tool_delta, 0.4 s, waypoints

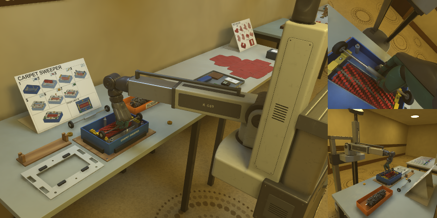R -148 826 1332, -25 94 21, 74 33 -59, 7, tips 15 36 121, 24 59 122, 6 58 122, -8 28 64, -17 31 57. Base. Camera 912, 4 48 88, 100 -8 0

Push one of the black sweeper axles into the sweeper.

R501505509499500499493t502513495i499493498m499493497r500500499l501500502 B500500500
